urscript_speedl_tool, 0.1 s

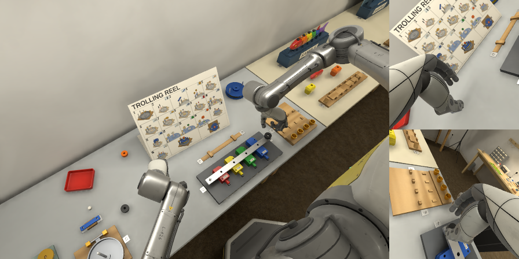R 331 841 618, 0 100 0, 98 0 -20, 39, tips 14 23 134, 26 79 135, 7 79 136, -11 44 71. L -121 842 371, 1 100 0, 15 0 -99, 44, tips 14 -21 134, 26 -81 136, 7 -81 135, -11 -44 71. Base. Camera 952, 0 81 58, 100 1 0

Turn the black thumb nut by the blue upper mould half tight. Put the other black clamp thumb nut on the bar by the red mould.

speedl(in_tool([-0.061, -0.012, 0.009, 0.01, -0.04, -0.97]), a=5) # right
rq_move(159) # right
set_thumb([0.000, 0.000, 0.000]) # right
set_index([0.000, 0.000, 0.000]) # right
set_middle([0.000, 0.000, 0.000]) # right
set_ring([0.000, 0.000, 0.000]) # right
speedl(in_tool([-0.267, 0.056, 0.009, -0.01, 0.00, -0.94]), a=5) # left
rq_move(147) # left
set_thumb([0.000, 0.000, 0.000]) # left
set_index([0.000, 0.000, 0.000]) # left
set_middle([0.000, 0.000, 0.000]) # left
set_ring([0.000, 0.000, 0.000]) # left
set_base([0.000, 0.000, 0.00])
